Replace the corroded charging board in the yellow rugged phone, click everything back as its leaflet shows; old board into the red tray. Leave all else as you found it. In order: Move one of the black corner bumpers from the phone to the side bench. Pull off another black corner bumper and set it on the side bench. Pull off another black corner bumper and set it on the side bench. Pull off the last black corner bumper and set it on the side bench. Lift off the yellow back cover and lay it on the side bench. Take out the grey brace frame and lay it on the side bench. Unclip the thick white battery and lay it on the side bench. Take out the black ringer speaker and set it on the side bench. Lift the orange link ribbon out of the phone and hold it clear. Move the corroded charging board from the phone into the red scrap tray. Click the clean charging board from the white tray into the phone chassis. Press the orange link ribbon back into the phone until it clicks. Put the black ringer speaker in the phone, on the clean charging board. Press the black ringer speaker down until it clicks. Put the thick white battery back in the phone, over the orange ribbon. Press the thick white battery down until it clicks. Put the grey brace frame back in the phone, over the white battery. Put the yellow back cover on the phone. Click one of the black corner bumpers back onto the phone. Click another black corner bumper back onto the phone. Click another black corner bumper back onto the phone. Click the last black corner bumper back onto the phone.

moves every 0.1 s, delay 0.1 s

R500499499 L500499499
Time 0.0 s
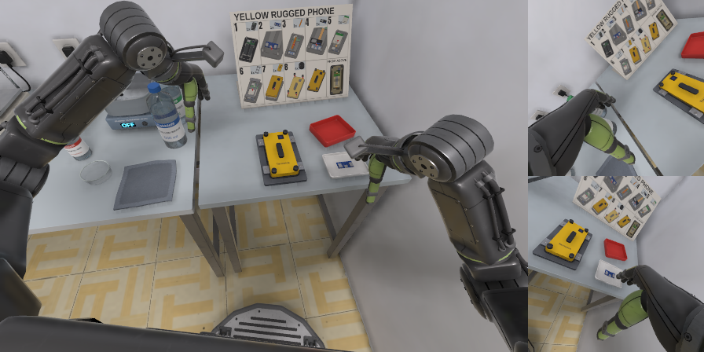C553 R555599326501600500509500600096t515488623i521606624m504606625r487607622l472604602e598604271 L461584361500600499490499400096t515512623i521394624m504394625r487393622l472396602e399569303 E505553

Lm500502500
Li498500500m500519499r500511501l500502501
Li496500500m500544485r500542494l502524507
Li495500500m501556462r502564467l506554496
Lm502542456r503552448l507562468
Li498500500m502519468r502524453l504539454
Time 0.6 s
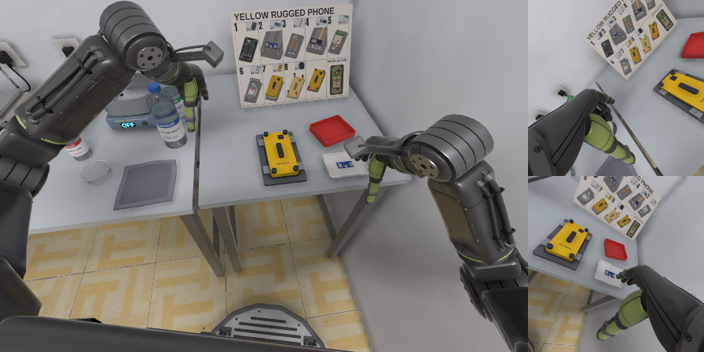C553 R555599326501600500509500600096t515488623i521606624m504606625r487607622l472604602e598604271 L461584361500600499491499400076t515512623i517395624m505447600r488449604l476436606e399569303 E505553

Ll502512462
Lm501501494r500500493
Lm500500495r500500498
Rm500498500 Lr500500498l500500498
Ri498500500m500481499r500489501l500498501
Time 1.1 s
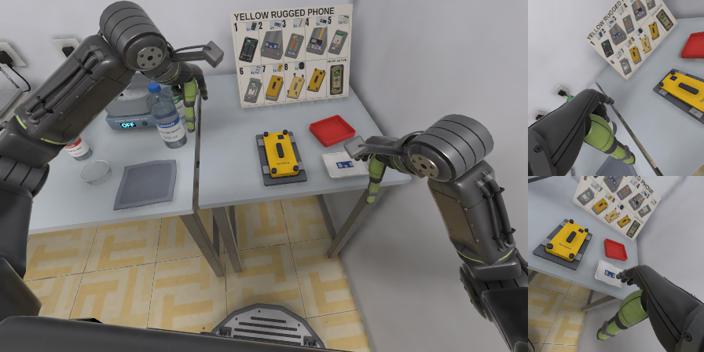C553 R555599326501600500509500600096t515488623i521606624m504606625r487607622l472604602e598604271 L461584361500600499491499400072t515512623i516395624m506457575r490460567l479461561e399569303 E505553

Ri496500500m500456485r500458494l502476507
Ri495500500m502444462r502436467l506446496
Rm502458456r503448447l507438468
Ri498500500m502481468r502475456l504461454
Rl502488462
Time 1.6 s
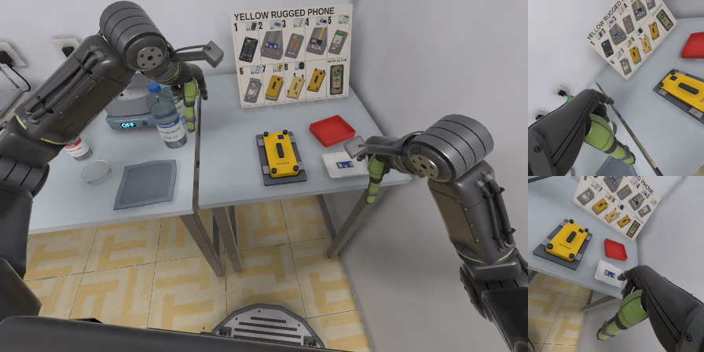C553 R555599326501600500509500600072t515488623i516604624m506545586r490540581l478542587e598604271 L461584361500600499490499400072t515512623i516395624m506457574r490460566l478461560e399569303 E505553

Rm500499494l500500484
Rt500501500i499499500m500500495r500501495l501501494 Lt500499500i500501500
Rt500511501i499489501 L504501497500501500500t500488501i500511501
Rt500514501 L510505494500504500500
Rt500514499i500485496 L518510490500506500500t500487499i500515495
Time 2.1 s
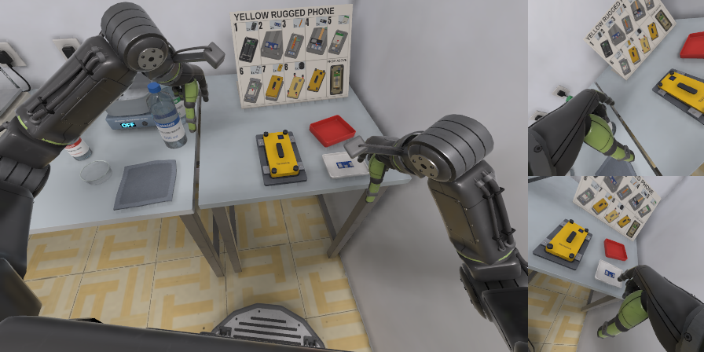C553 R555599326501600500509500600062t515494624i515598625m506544574r490540567l479539560e598604271 L462584360500600499489499401062t515506624i516401625m506457574r490460566l478461560e400569303 E505553

Rt500511493i500487489 L524514487501508500500t500489494i500514488
Rt500513485i501486483 L530518484501511500500t500487486i500515483
Rt500511485i501489487 L536521482500513500500t501488485i501511488
Rt501512489i502490493 L539523480500514500500t501489488i501510494
Rt501511495i501490499 L540524479500514500500t501488494i501510499
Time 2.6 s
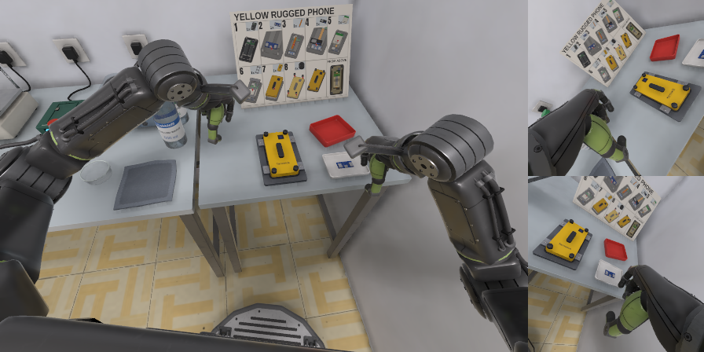C553 R555599326501600500509500600030t516515610i516577608m506544574r490540567l479539559e598604271 L477594353500600499470499404031t516486610i516424608m506457574r490460566l478461560e404575304 E505553

Rt501508498i501495500 L540524479500514500500i501505500
Rt501503499i501495500 L540525479501514500500t501496499i501505500
L540525480501515499500
L539524480500515500500t500501500i500502500e520513503
Rt500502500i500499500 L537523481500513500500t500498500e521511503
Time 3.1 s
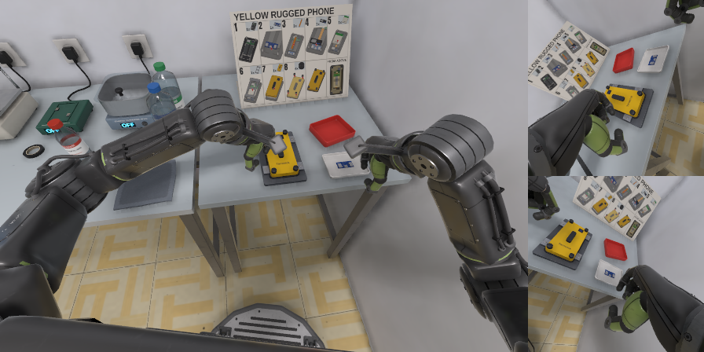C553 R555599326501600500509500600017t517523606i518568608m506543574r490540567l479539559e597604271 L499608342500600500446500416017t517477606i518433608m506457574r490460566l478461560e414584306 E505553

Rt500503500 L534521482500512500500t500497500e520511502
Rt500503500 L529517484501510499500t500500499i500502499e517510501
Rt500500499i500498499r500500499 L523513487501508499500t500496499i501505498m500500498r500499498l501500498
Rt500503499i500495498m500500497r500500497l500500498 L514508492500506500500t500499500i500499500m500500501r500499500l501500500
Rt500501500i499500500m500500501r500500499l500499500 L505503496i500498501m500500501r500500501
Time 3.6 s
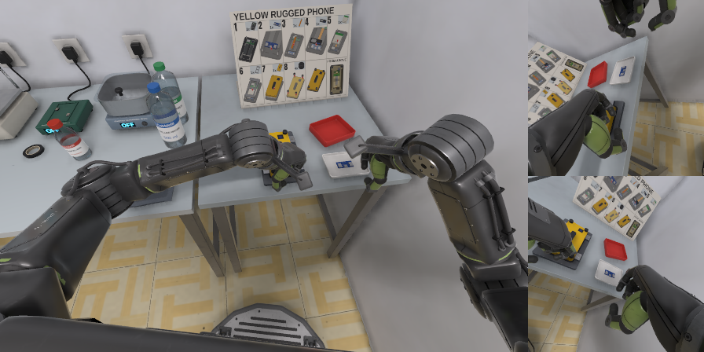C553 R555599326501600500509500600014t517526606i518566608m506543574r490540566l479539559e597604271 L515617334500600500431500428012t517474606i518436607m506457573r490460565l479461559e424589307 E505553

Ri500502501m500500501l500500501 L500500499l500500501
Rr500500501
Ri500501500
hold
hold
R499498498e505495500 L499498499
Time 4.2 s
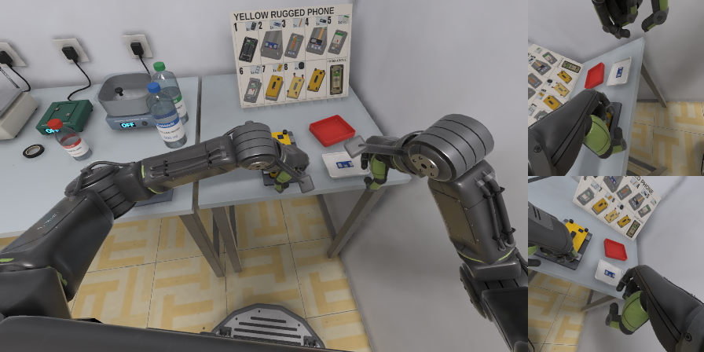C553 R555599326501600500509500600013t517527606i517567608m506543574r490540566l479539560e597604271 L515618334499600500430500429014t517473606i518433608m506457574r490460566l479461560e425589307 E505553

Re506495500
L499498499
hold
hold
B501501502
B508508511
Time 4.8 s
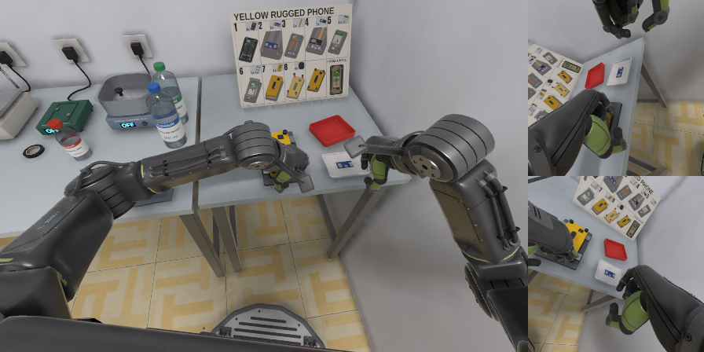C553 R555599326501600500509500600013t517527606i517567608m506543574r490540566l479539560e599603271 L515618334500600500430500429014t517473606i518433608m506457574r490460566l479461560e425589307 E505553

B518519525
B527529537
B530533542
B527529537
B518519524
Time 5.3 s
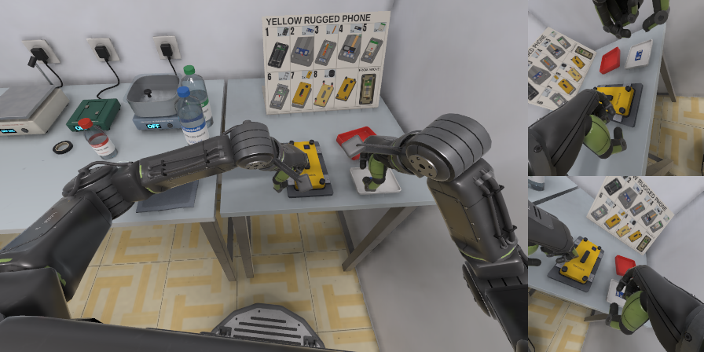C553 R554599326501600500509500600013t517527606i517567608m506543574r490540566l479539560e598603272 L514618334500600500430500429014t517473606i518433608m506457574r490460566l479461560e424589307 E505553

L505496493501500500500
hold
hold
hold
hold
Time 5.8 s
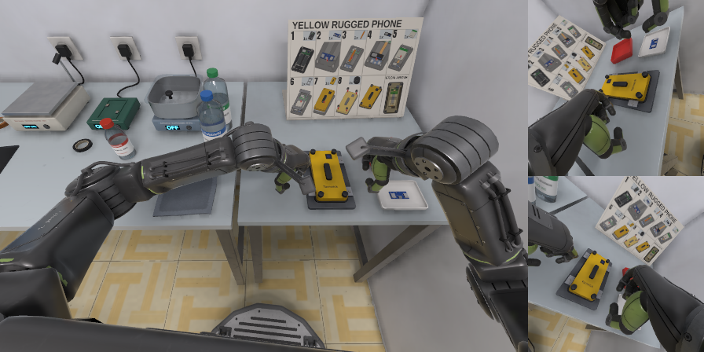C552 R555599325501600501509499600013t517527606i517567608m506543574r490540566l479539560e598603271 L515617333500600501430500429014t517473606i518433608m506457574r490460566l479461560e425589308 E505553

hold
hold
hold
hold
hold
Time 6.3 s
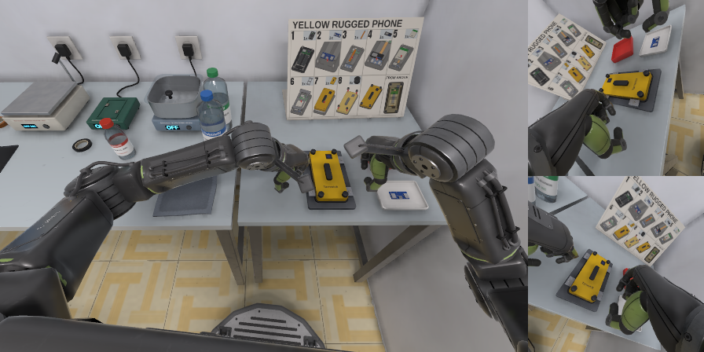C553 R555599326501600500509500600013t517527606i517567608m506543574r490540566l479539560e599603271 L515618334500600500430500429014t517473606i518433608m506457574r490460566l479461560e425589307 E505553

E494499
E473497
E442493
E414489
E403488
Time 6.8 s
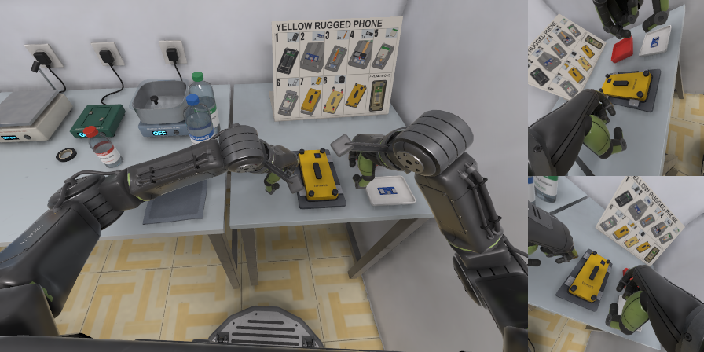C552 R545599330501600500499500600013t517527606i517567608m506543574r490540566l479539560e595603280 L506618335500600500437500422014t517473606i518433608m506457574r490460566l479461560e418590300 E500552

E414489
E444493
hold
hold
hold
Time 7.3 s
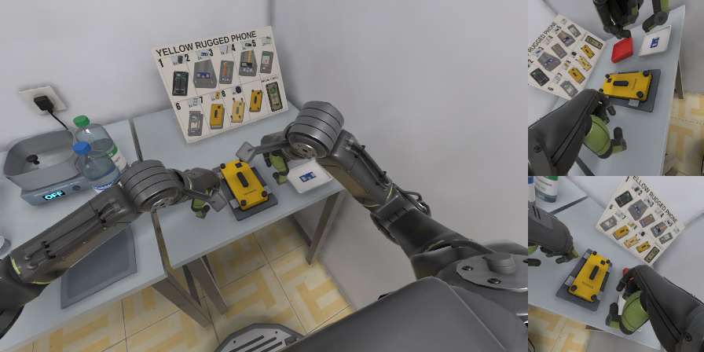C549 R504600340501600500461500592013t517527606i517567608m506543574r490540566l479539560e569604312 L465619328500600500472500404014t517473606i518433608m506457574r490460566l479461560e398590263 E478549

hold
hold
hold
R501502505e509495501 L507500501
R503506513500499500500e520489502 L514502504
R506510520500498500500e527484502 L522504507
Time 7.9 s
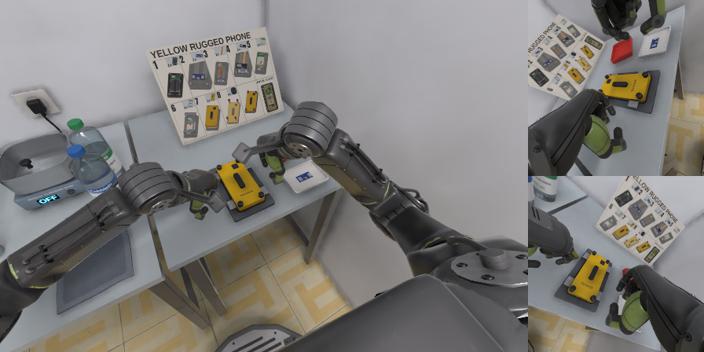C549 R503601342501600500460500592013t517527606i517567608m506543574r490540566l479539560e569603313 L466619329500600500473500404014t517473606i518433608m506457574r490460566l479461560e399591262 E477549

R508512525500497500500e526487499 L527505508
R509515532501497500500e520493496 L530505509
R510518536501497501500 L528505508
R510520537500497501500 L522506506
R510520536500497500500 L515505504
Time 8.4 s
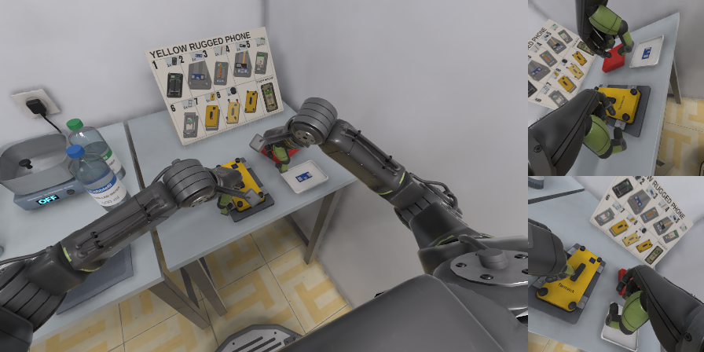C549 R507610358500600500455500589013t517527606i517567608m506543574r490540566l479539560e580598312 L480623333500600500473500404014t517473606i518433608m506457574r490460566l479461560e410592270 E477549

R508520530501497500500 L507502501
R506519523501498500500 L502500499
R503517514501498500500 L500499499
R501515506
R500509501
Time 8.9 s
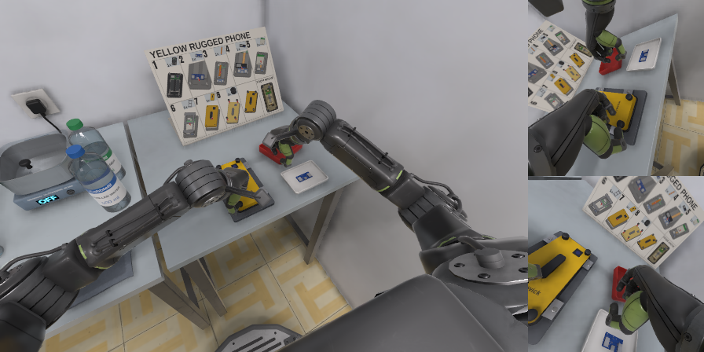C549 R510620371500600500451501587013t517527606i517567608m506543574r490540566l479539560e582598311 L483624334500600500473500404014t517473606i518433608m506457574r490460566l479461560e413593271 E477549

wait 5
R499498499
hold
hold
hold
L499505498
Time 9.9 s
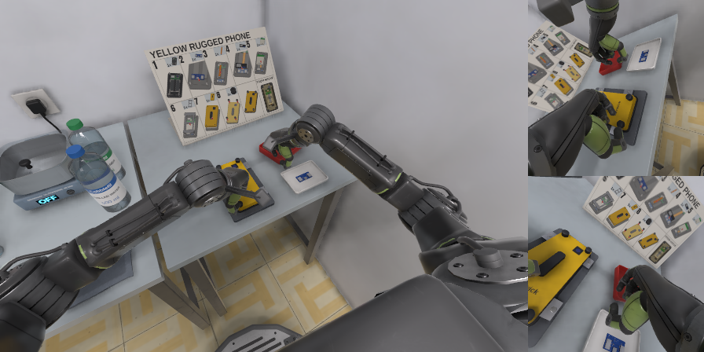C549 R510622372500600500451500587013t517527606i517567608m506543574r490540566l479539560e582599310 L483624335500600500473500404014t517473606i518433608m506457574r490460566l479461560e413593272 E477549

L499510497
L499512497500499500500
L499510498
hold
hold
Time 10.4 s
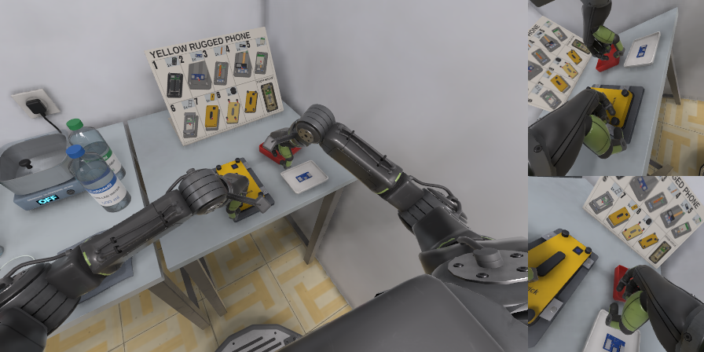C549 R510621372500600500451500587013t517527606i517567608m506543574r490540566l479539560e582599310 L483629334500600500474500404014t517473606i518433607m506457574r490460566l479461560e413596270 E477549

hold
Lt500495500i500505500
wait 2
Li500504500
Lt500499500i500504500
Lt500502500i500504500
Lt500501500i500501500
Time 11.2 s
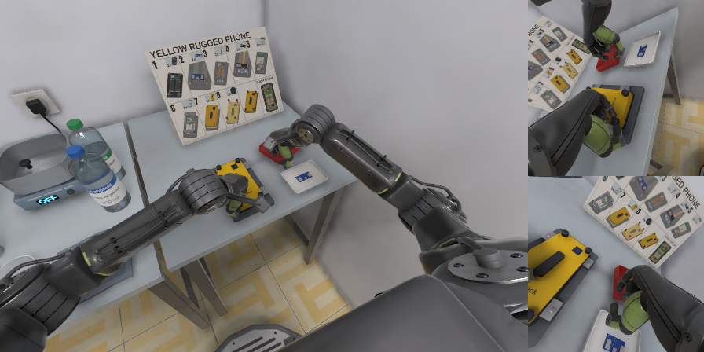C549 R510621372500600500451500587013t517527606i517567608m506543574r490540566l479539560e582599310 L483629334500600500474500404005t517468606i518440607m506457574r490460566l479461560e413596270 E477549

L500500498t501495497i501505497m500500498r500500498l500500498
Lt502487494i502511494m500500497r500500497l501500497
Lt502483492i503515491m500500497r500500497
Lt502486493m500500497r500500497l501499497
Lt502484492i503517491m500500497r500500497
Lm500500497l501500498
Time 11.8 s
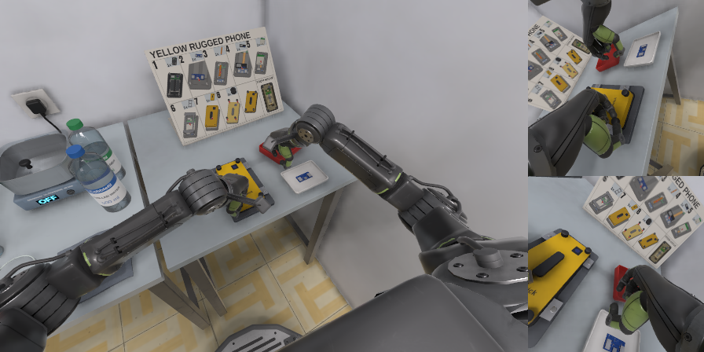C549 R510621372500600500451500587013t517527606i517567608m506543574r490540566l479539560e582599310 L483629334500600500474500403002t518466605i519440607m506457571r490460563l479461557e413596270 E477549

L500500499i502518490m500500497r500500497l500500498
Lm500500497l500500498
hold
Li503517489m500500497r500499497l500499498
hold
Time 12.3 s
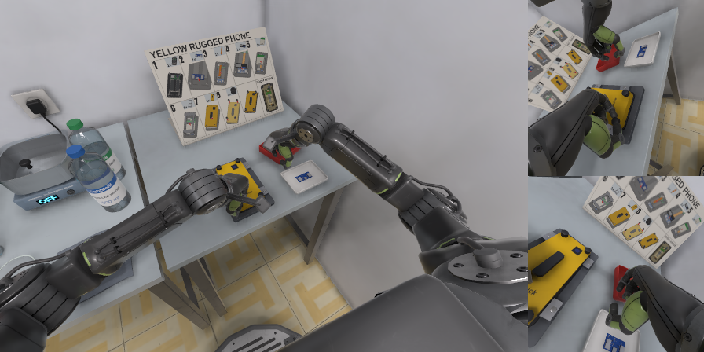C549 R510621372500600500451500587013t517527606i517567608m506543574r490540566l479539560e582599310 L483629334500600500474500404002t518466606i519441608m506457566r490460559l479460553e413596270 E477549

hold
Lm500499498r500499499l500499499
hold
hold
Lr499498499
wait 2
L499499499
L499497499
L499496499
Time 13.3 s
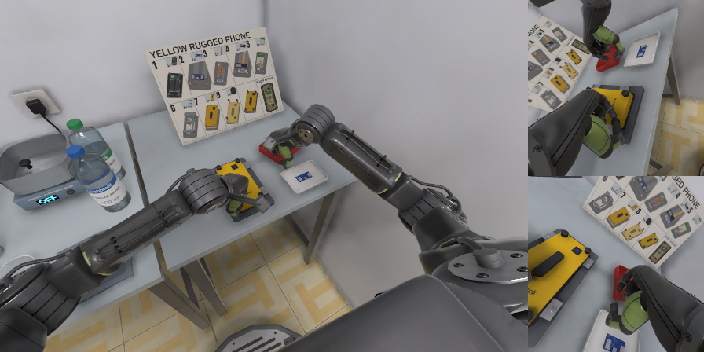C549 R510621372500600500451500587013t517527606i517567608m506543574r490540566l479539560e582599310 L483629334500600500474500404003t517466606i518441608m506456563r490457556l478458551e413596270 E477549

L499494499t502488493i503514491m500499499l500500499
L499493499t502487493
L499491499t502485492i503516490
L500489499501500499500t502484490i503517488
L500489498m500500501
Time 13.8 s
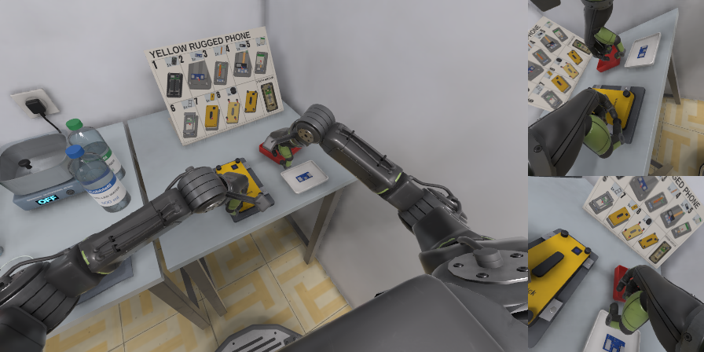C549 R510621371500600500451500587013t517527606i517567608m506543574r490540566l479539560e582599310 L483627334500600500474500404003t518466607i520441608m506455562r489457556l478458550e413595270 E477549

L500489498t502481489i503519487
L500492499t501485492i502516490
L500495499t501490495i502511494m500500499r500499499l500499500
Lt501491495i502510494r500500499
hold
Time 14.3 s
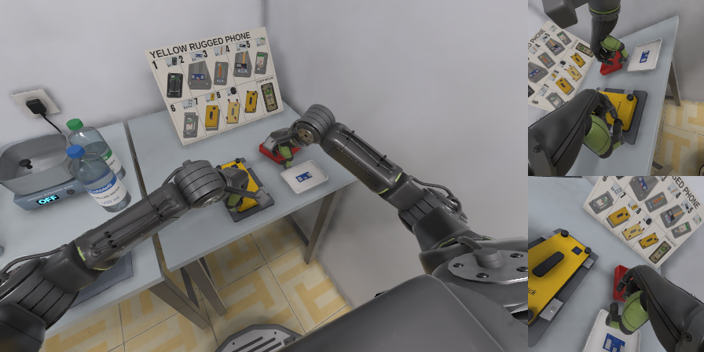C549 R510622372500600500451500587013t517527606i517567608m506543574r490540566l479539560e582599310 L483623334500600500474500404003t517466607i520442608m506455562r490456555l477458550e413594271 E477549

L499499499
R498498499 L498499498
R492499500 L492497495
R484499501 L485496491
R475499501 L476497486
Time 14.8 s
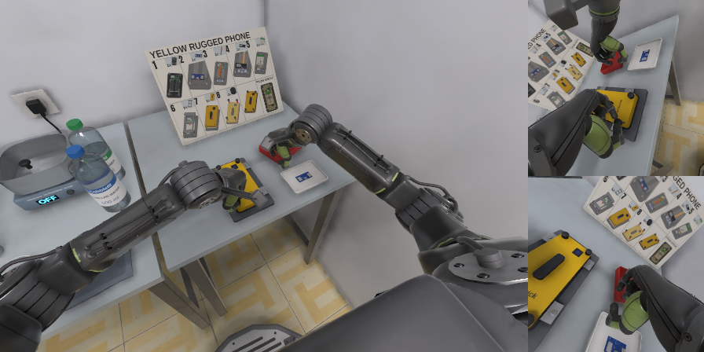C549 R508622372500600500451500587013t517527606i517567608m506543574r490540566l479539560e580600310 L481623333500600500474500404003t518466607i519442608m506455562r490457555l477458550e412594270 E477549

R468499502 L470499482e472498481
R462499503 L463499478
R459499504 L458499475
R461500504 L455499473t501490495i501510494m500500501r500500501l501501501
R466500503 L455500474t502488494i502512493
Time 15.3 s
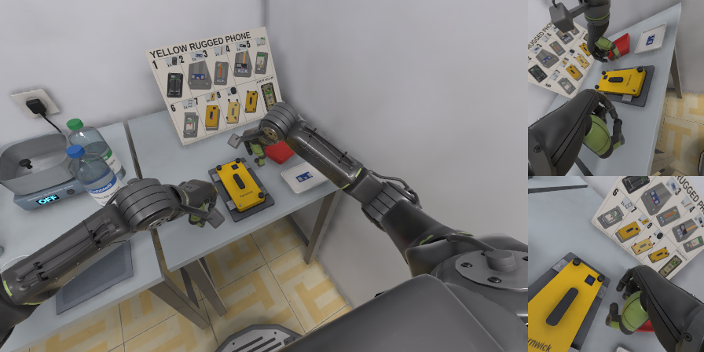C549 R490622374500600500451500587013t517527606i517567608m506543574r490540566l479539560e565601316 L463622322500600501474501404003t518466607i519442608m506455562r490457555l477458550e397593258 E477549

R474501502 L458505475t502489494i502511493
R482502501 L463511478t501491495i500510494
R491501501 L475519485t502491495
R498499500 L487524492
L496521497i502509495
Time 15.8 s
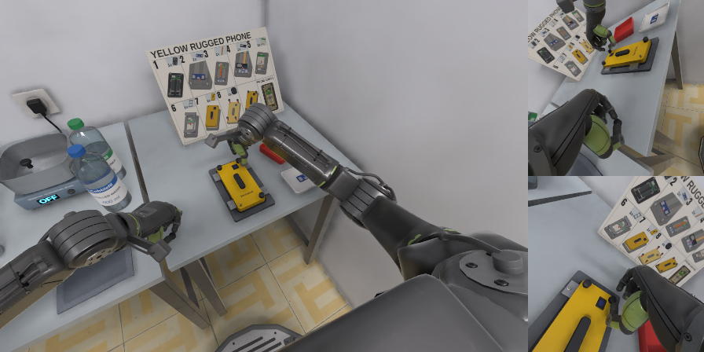C549 R480623376500600500451500587013t517527606i517567608m506543574r490540566l479539560e554601319 L445629312501600501474501404003t517467607i518442608m506455563r490457556l478459551e383591237 E477549

R502499499500499500500 L499514499
R501499499 L500506499
L501501499
L501500499
hold
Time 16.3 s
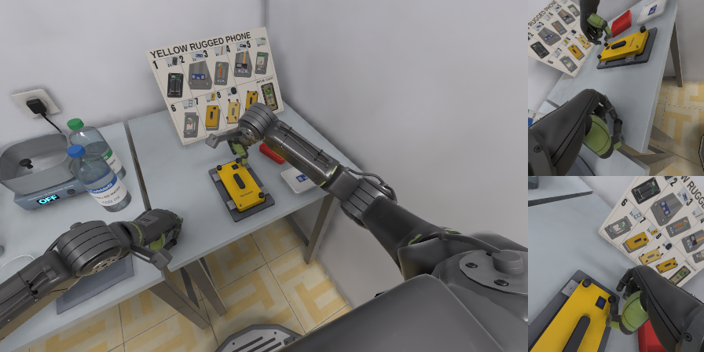C549 R480623376500600500451500587013t517527606i517567608m506543574r490540566l479539560e554601318 L444634311500600501474501404003t518467607i519442608m506455563r490457556l478459551e383593234 E477549

Lt501489495
Lt502487493i502511493
R501499500 Lt501485492i502513492
Lt502484491i502515491
R501499500 Lt502485492i501514491
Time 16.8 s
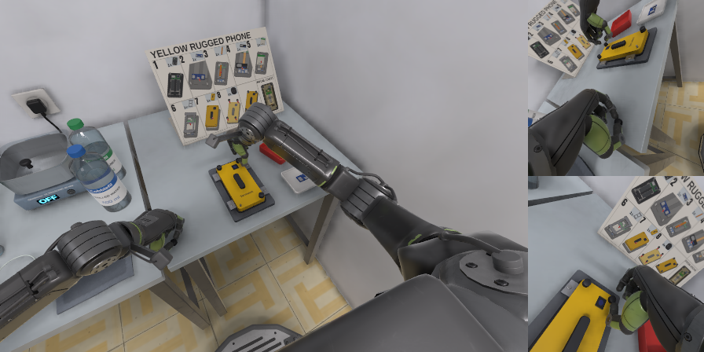C549 R480623376500600500451500587013t517527606i517567608m506543574r490540566l479539560e554601318 L444634311500600500474500404003t518466607i521442608m506455563r490457556l478459551e383593234 E477549

Lt502490495i499510494m500500499r500500499l500499499
R501499499
Lt503487494i502512493
R501502499 Lt501493497i501506497m500500501
R500506497500501501500 Lt499500500i500501500m500500501r500500501l500501501
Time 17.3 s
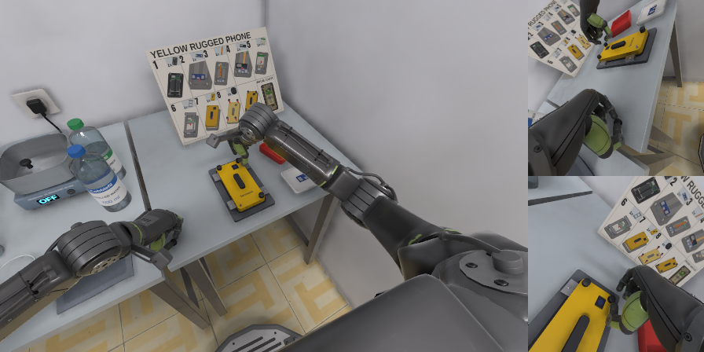C549 R480623376500600500451500587013t517527606i517567608m506543574r490540566l479539560e554601318 L444634311500600500474500404003t518467607i520442608m506455562r490457555l478458550e383593234 E477549

R500509497500502501500 Lt499502500i499498500
R500508498 Lt500505502i500495500
R500505499 Lt500508499i499490499m500501503r500501502l501500501
R500502499 Lt500505499i499492499m500501506r500502504l502503503
Lt500502499r500500504l501502505
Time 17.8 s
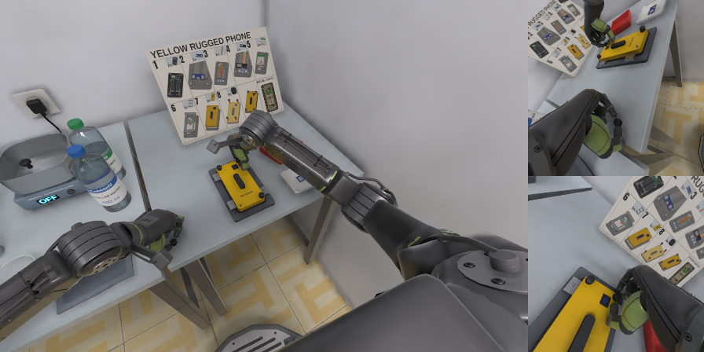C549 R480627375499600500452500588013t517527606i517567608m506543574r490540566l479539560e555603317 L444634311500600500474500404012t517473607i518435608m506455564r490458557l478459551e383593234 E477549

L500498499i499499500m500500506r500500504l500501503
L500496500m500500505r500500504l500500502
Rt501499501 L500494500m500501505r500501502l501500502
L501492500r500500502l501500502
L501491499r500500502
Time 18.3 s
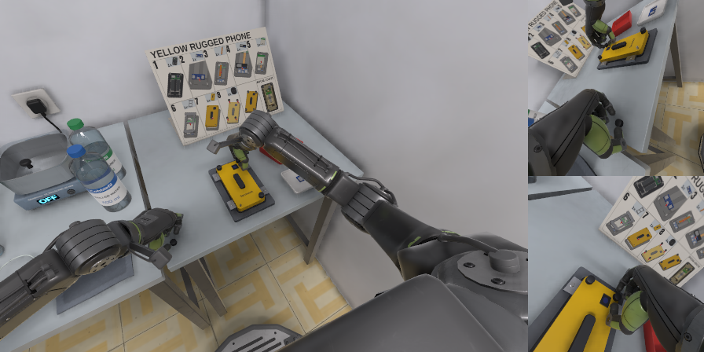C549 R480627375500600500452500588013t517527606i517567608m506543574r490540566l479539560e555603317 L444633311500600500474500404014t517473607i517432608m506456573r490459563l479461556e383593234 E477549

L501491499l500500502
L500491499
L500493499r500501501l500500502
Le498495502
Lr500501501
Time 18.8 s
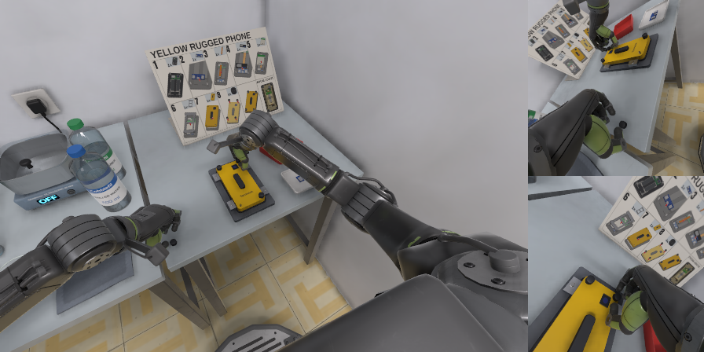C549 R480627375500600500452500588013t517527606i517567608m506543574r490540566l479539560e555603317 L444629311500600500474501404014t517473607i517432608m506457574r490459565l479461559e382591235 E477549

hold
Rt501499501
Rt500505500i500495500
hold
Ri500495500
Ri501495500
